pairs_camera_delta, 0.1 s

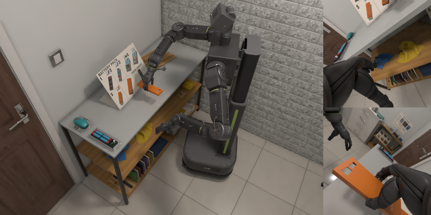R -85 -142 1797, 1 67 74, -56 61 -55, 48, tips 13 8 104, 20 69 105, 5 69 105, -8 35 47, -18 35 43. L 21 164 1725, 1 67 74, 97 17 -17, 81, tips 13 10 103, 18 -89 104, 3 -89 105, -11 -90 102, -24 -88 86. Base. Camera 2116, -1 -67 -74

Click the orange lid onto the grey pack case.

R: position x=-7 y=+25 z=-17 rotation rx=+0.0 ry=-0.2 rz=-0.3 grip=-15 thumb thumb_x=+1 thumb_y=+17 thumb_z=-2 index index_x=-1 index_y=-8 index_z=-1 middle middle_x=+0 middle_y=-7 middle_z=-1 ring ring_x=+0 ring_y=+0 ring_z=+0 little little_x=+0 little_y=-1 little_z=+1 | L: position x=+0 y=+0 z=+0 | base forward=+0 left=+0 turn_left=+0.0
